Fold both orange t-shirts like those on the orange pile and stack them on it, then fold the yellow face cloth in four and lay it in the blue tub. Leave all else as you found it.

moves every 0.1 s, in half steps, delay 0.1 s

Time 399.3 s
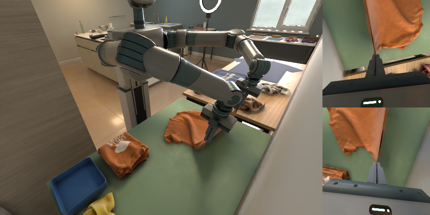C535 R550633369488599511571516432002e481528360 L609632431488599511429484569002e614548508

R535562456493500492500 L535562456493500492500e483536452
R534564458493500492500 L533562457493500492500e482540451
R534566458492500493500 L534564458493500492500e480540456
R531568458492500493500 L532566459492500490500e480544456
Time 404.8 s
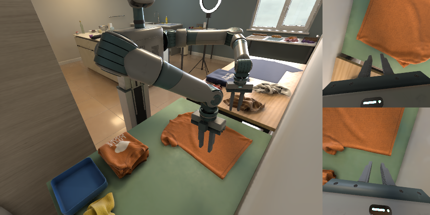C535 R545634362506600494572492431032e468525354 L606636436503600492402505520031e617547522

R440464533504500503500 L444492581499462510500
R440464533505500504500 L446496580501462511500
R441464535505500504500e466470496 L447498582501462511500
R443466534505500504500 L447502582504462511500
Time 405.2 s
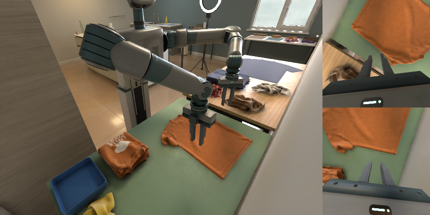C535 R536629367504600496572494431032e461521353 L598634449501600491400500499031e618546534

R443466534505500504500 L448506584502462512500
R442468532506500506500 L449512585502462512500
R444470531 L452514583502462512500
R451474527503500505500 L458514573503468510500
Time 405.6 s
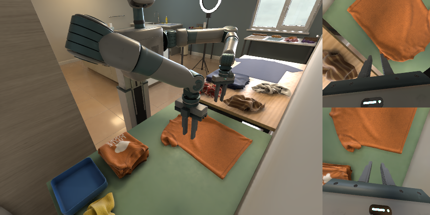C535 R527624372502600498572497431032e454516353 L590636462496600492403494478031e618547545

R460480522503500505500 L465514561502474508500
R474488514 L477510540503484505500
hold
hold
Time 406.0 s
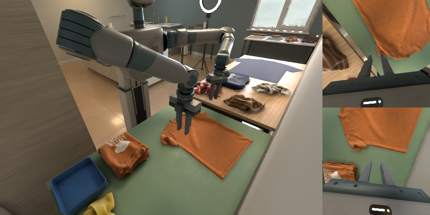C535 R521621376500600500572500431032e450513352 L585638471493599492407491465031e617550554

hold
hold
R496498502
hold
B502500500
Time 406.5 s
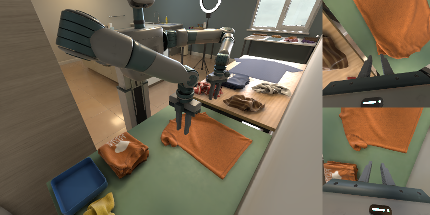C535 R521621376499600500572500431032e450513352 L585638472493599492407491464031e617550555

B504501500
B507502500
B508502500
B509502500
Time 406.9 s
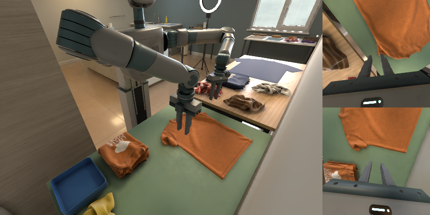C535 R522621375500600500572500431032e451513352 L586638471493599492407491464031e618550554

R498498501 B510502500
B510502500
B510502500
B509502500
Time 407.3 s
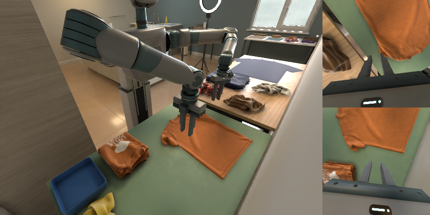C535 R526621373499600500572500431032e454513349 L589638469493599492407491464031e621550552

B508502500
B506502500
hold
hold
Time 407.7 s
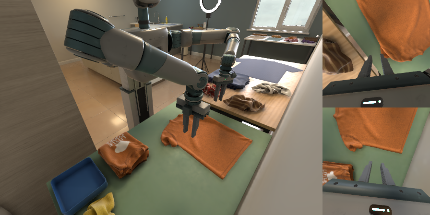C535 R529621371499600500572500431032e457513348 L593638467493599493407490464031e624550550

hold
hold
hold
hold
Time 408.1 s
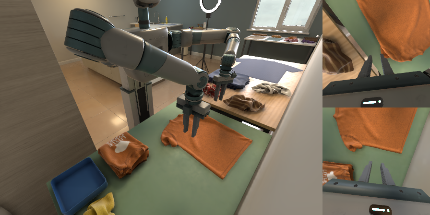C535 R528620371500600500572500431032e457513348 L592638467493599492407491464031e625550550

hold
hold
hold
hold
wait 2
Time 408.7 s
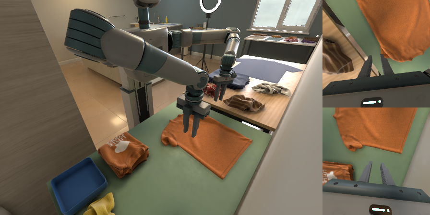C535 R529621371499600500572500431032e457513348 L593638467493599492407491464031e625550550

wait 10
R497498504
R499500510504500498500
R501500522508498498500e504508498
R503502535516498496500e501508497
R505502550522496495500e501508497
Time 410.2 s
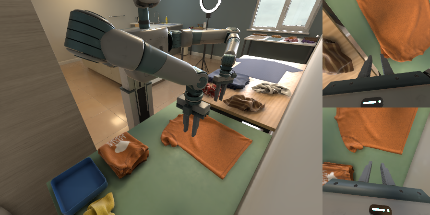C535 R529621373500600502573501431032e457513348 L593638467493599492407491464031e625550550

R507502562527496492500e498512496
R511498574531496490500e497516495
R515494585536496487500e496518493
R522488593541498484500e493518492
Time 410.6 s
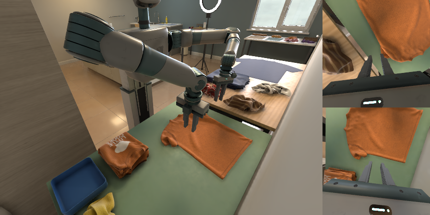C535 R530621383504599516574508434032e457514347 L593638467493599492407491464031e625550550

R527482599545498482500e492522490
R534474602547502478500e490526490
R543462602549504473500e490528490
R550452596550508470500e487528489
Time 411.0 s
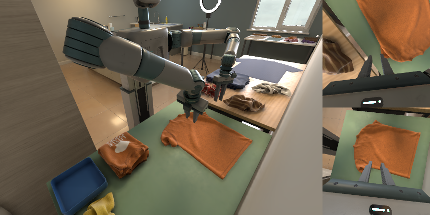C535 R535619398513591539576516437032e456517346 L593638467493599492407491464031e625550550

R559444586548514467500e484530488
R566438573547520465500e484532488
R573434558544526464500e482534487
R579434539541530463500e481538486
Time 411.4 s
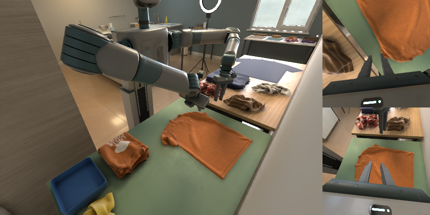C535 R545610412531574559575519436032e454520345 L593638467493599492407491464031e625550550

R582436516538536465500e484538488
R581442494533542468500e479538487
R579452473526548472500e480536488
R572466456517550477500e480538488
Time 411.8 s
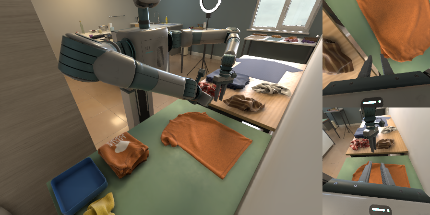C535 R558600415555554564565520427032e451524343 L593638467493599492407490464031e625550550

R560484444508552482500e484532491
R547502440499550489500e489528492
R529522441489548497500e494524494
R507544446481542506500e497520495
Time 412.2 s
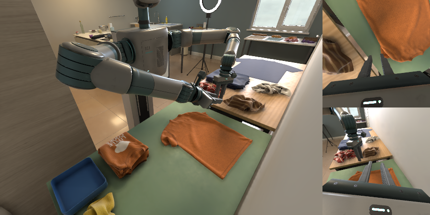C535 R568598406575545548544519412032e448528342 L593638467493599493407491464031e625550550

R485562449475538516500e506518499
R463578454471530525500e506514499
R440590462466524534500e508512498
R419596469466516542500e509510500
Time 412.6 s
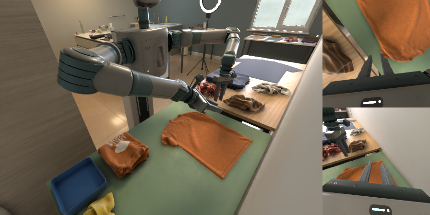C535 R566608398578557525524509403032e448531341 L593638467493599492407491464031e625550550

R399598478465508549500e512508500
R383594487468502554500e512506500
R372588495470494558500e514504501
R364578502475488557500e513502502
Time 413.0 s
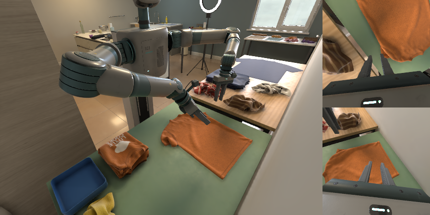C535 R551623394562578509519497402032e448534341 L593638467493599492407491464031e625550550

R362566507477484558500e514504501
R363554512481482556500e514504501
R366542514483480553500e514504501
R373530515489478550500e509502500
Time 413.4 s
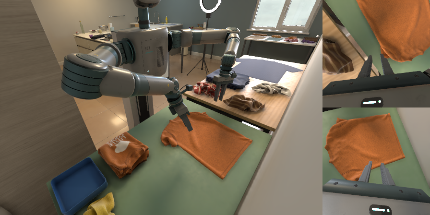C535 R529634395535594503529492405032e449535341 L593638467493599493407491464031e625550550

R384522514493478545500e510498501
R398514513494480540500e510500501
R413508512495482532500e510500501
R430504509497486527500e507504501
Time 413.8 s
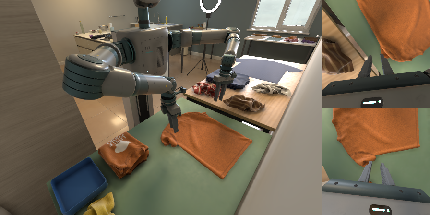C535 R511638397512599501541496409032e450535341 L593638467493599492407491464031e625550550

R447500507497488520500
R464500506499492514500
hold
hold
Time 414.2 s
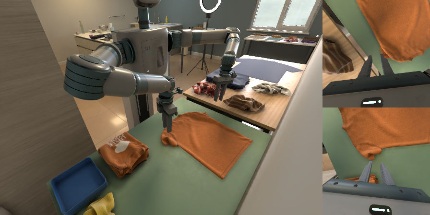C535 R503638398501600500547499412032e451536341 L593638467493599493407491464031e625550550

hold
hold
R496508502 L482508510502500499496
R495520503 L468522520504500495500
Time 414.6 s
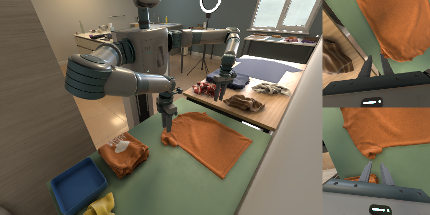C535 R503638398500600500548500412032e451535341 L593638467493599492407491464031e625550550

R493540504 L451540532506500494500
R494556506 L442556536509500491500
R492570507 L440568533509500491500
R492578507 L446576525510500490500
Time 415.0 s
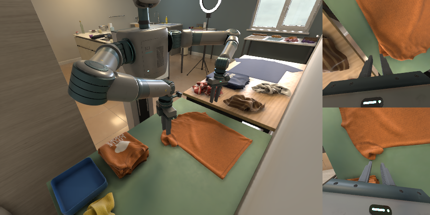C535 R502645399500600500547500412032e452539341 L586645472496600496407495464027e625553548

R492584507 L455584518e501552447
R495588507e510580501 L464588513
R498582508e499590503 L476582506
R498570508 L483568502
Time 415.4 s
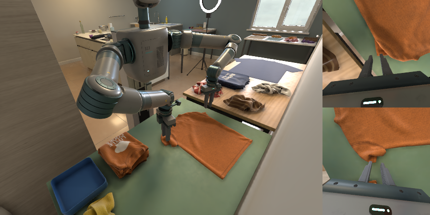C535 R501658400500600500548500412032e455550341 L579658474500600500407500464027e625561540

R497544504 L489544501
hold
hold
hold
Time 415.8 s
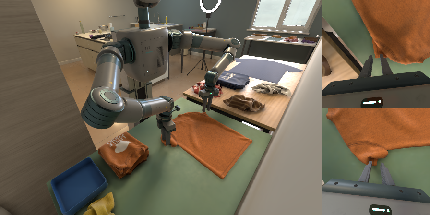C535 R501666400500600500548500412032e454560341 L577666475500600500407500464027e624567538

hold
R499510503 L500510500
R501522502 L500520500
R502532504 L501530497
R502532504 L501532497
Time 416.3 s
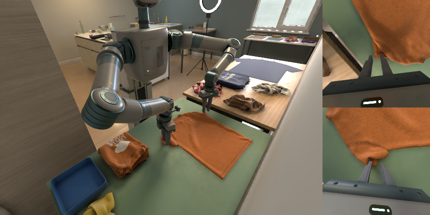C535 R501667400500600500548500412032e454561341 L577667475500600500407500464027e624568538

R499524503 L499524498
hold
R498504501
hold
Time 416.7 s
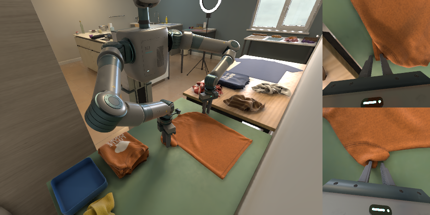C535 R502671401500600500548500412032e455565342 L578671474500600500407500464027e624571537

hold
L498500501
R498502501 L498502501
R498504501 L498504501
R498504501 L498506501
R498504501 L498506501
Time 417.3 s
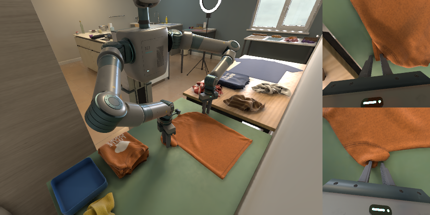C535 R502672401500600500548500412032e455565342 L577672474500600500407500464027e624571537

R498504501 L499506503
R498504501500500500493 L498506501
R497502504
R497502504500500500491 L496504500502500499494
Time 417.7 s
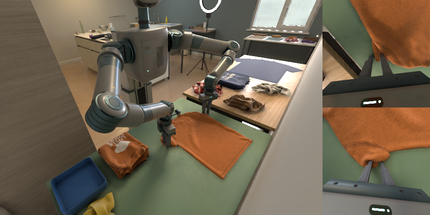C535 R502673401500600500548500412031e455566342 L577673474500600500407500464027e624572537

R497502506 L496504500
R497502506500500500496 L493504499502500499494
R495502507
R497502506499500498496 L493502499499500498496
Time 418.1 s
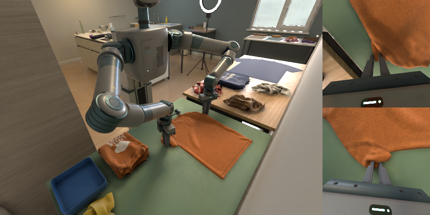C535 R501673401500600500548500412018e455566342 L577673474500600500407500464018e624572536

R495504507
R494504506500500500493 L493504499500500500493
R495502507500500500493 L493504499500498500493
hold
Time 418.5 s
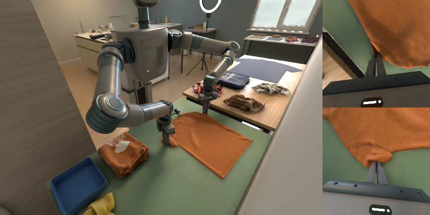C535 R501673402500600500548500412006e455567342 L576673474500600500407500464005e623572536

R496502505500500500495 L496504500500500500495
L496504500500500500500
L498504501
hold
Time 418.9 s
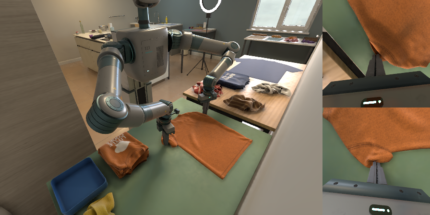C535 R501673403500600500548500412002e455567342 L576673473500600500407500464002e623572535

hold
R493494499502506499500 L498494505498502501500
R486484496505514497500 L500486512497502504500
R479474491507522496500 L503474521494504506500
R475466488510528492500 L504466528491506509500
R470470487510534492500 L502468533490506508500
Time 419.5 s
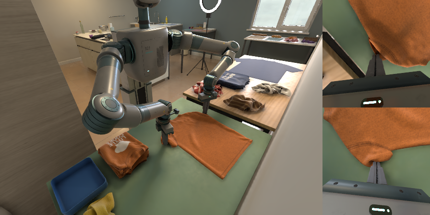C535 R499671402501600502543501410002e451566341 L576671475499600499407498464002e624571538

R468476488510536492500 L500478537490506508500
R465486487509536495500 L498486538492504507500
R463492486510536497500 L496490539494504506500
R464494488510536497500 L494492540494504506500
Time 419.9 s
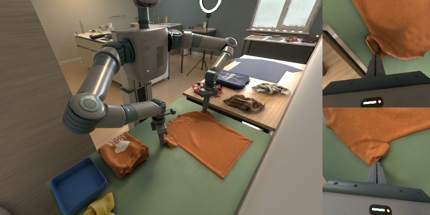C535 R495667400506600506525505403002e437565340 L576667480494600494406493468002e623568550

R463496491508536498500 L492494539494504506500
R462498493506536499500 L492498539496504505500
R463502495505538502500 L489502538497504504500
R464508497505538502500e451504506 L490508535498504501500
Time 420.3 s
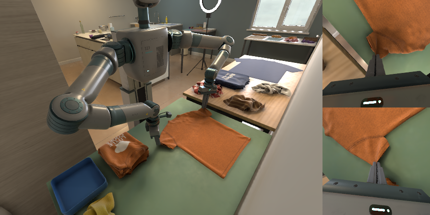C535 R489666398509599510506509401002e425565341 L576666486491599491405489470002e621567560

R467512498504536503500 L490512535
R470514499504532503500 L491514530
R475512500502526504500 L492514523500502500500
R482508501 L494510515
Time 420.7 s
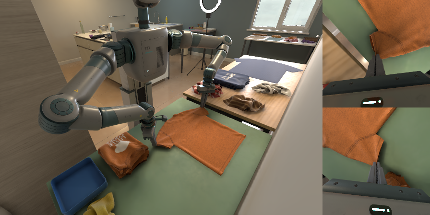C535 R484668398510599510486512402002e417566342 L574668491490599490405488472002e619567565

hold
R496502502500504500500
R498500501
hold
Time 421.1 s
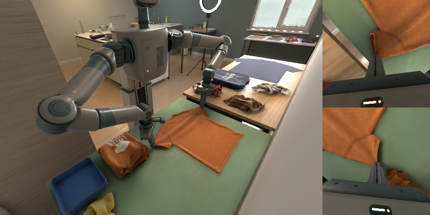C535 R482669398509599510479512403002e415567342 L574669493490599490405488472002e619568567

hold
R501504506 L493504499
R505508509 L489508497
R505508509 L489510497
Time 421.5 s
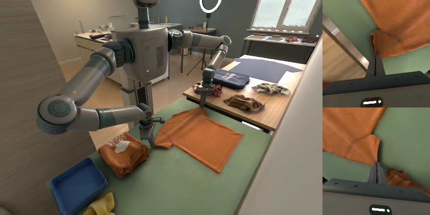C535 R482669398510599510478512403002e415567342 L573670493490599490405488472002e619568567

hold
hold
hold
hold
L498498501500500500513
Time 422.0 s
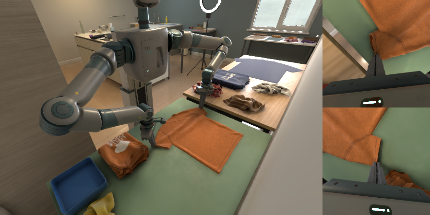C535 R483670399509599510478512403002e417569342 L572671493490599490405488472002e619569565

hold
hold
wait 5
L509498504
L518498508497500499500
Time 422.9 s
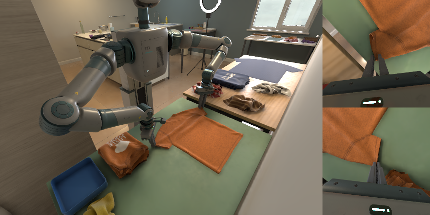C535 R483670399510599510478512403002e417569342 L572671493490599490405488472015e619569565

L529496511e495480521
L534494511
L529488507
L521480505500498500500
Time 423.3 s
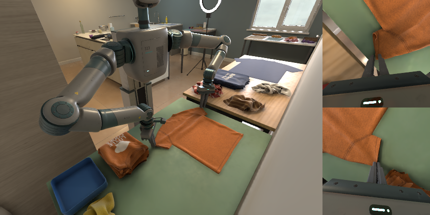C535 R483670399510599510478512403002e417569342 L576671494491599489405488473015e618567568

L512466500500496500500
L505456502
L503452501500496500500
L501456502
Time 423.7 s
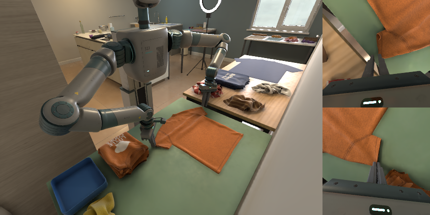C535 R483670399509599510478512403002e417569342 L579666494491599489405488471015e618564571

L498470501
L498484501502498499500
L498494501
hold
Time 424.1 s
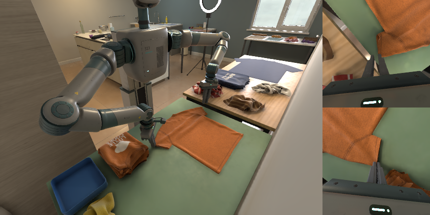C535 R483670399510599510478512403002e417569342 L579661494491599489405488470015e617561573

L498498501500500500500
hold
L500490491500498500518
L501476472500496500500
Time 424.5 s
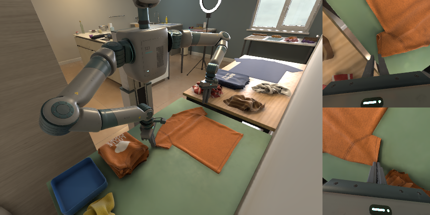C535 R483670399509599510478512403002e417569342 L579661494491599489406488469015e618561573

L501454447500490500500
L499436420498486501500
L499428402498484501500
L495432391498482501500e531470387
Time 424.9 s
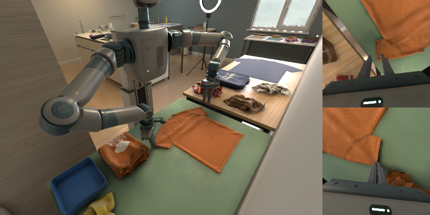C535 R483670399509599510478512403002e417569342 L579654486491599489407488465033e620560567

L495446387500482500500e529476374
L493466383499484498500
L489484380501484497500
L488494379501486497500
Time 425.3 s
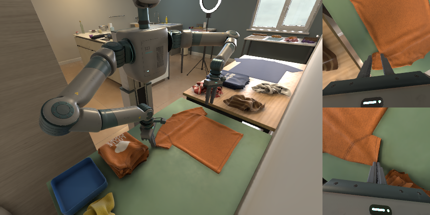C535 R483671399509599510478512403002e417569342 L579646468493599488411488456033e625556549

L484498376501486497500
L482500373501486497500
L481500371501486497500e488508363
L479500370501486497500e481506362
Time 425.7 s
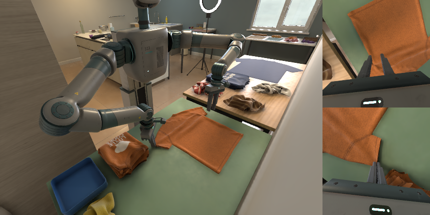C535 R483670399509599510478512403002e417569342 L577646448495599489415490449033e626558527

L478500368499486498500e473504364
L477502367499486498500e468504367
L478502366499486498500
L479502367501486497500
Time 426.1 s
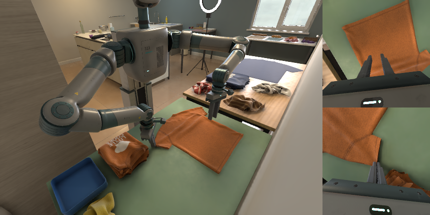C535 R483671398510599510478512403002e417569342 L573646426496599489419491442033e622558505

L479504370501486497500
R499498503 L478504373501486497500
L479506375499488498500
L482506375501488497500
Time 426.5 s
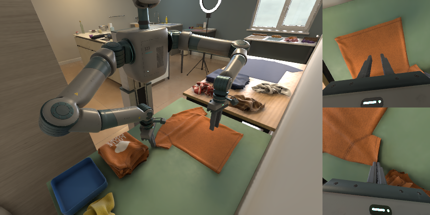C535 R483671398510599510478512403002e417569342 L570647405498600491423493436033e614560485

L482512377500488496500e428516394
L483520379502488495500e419518394
L484532381502490495500e411526396
L485544382502490495500e402532397
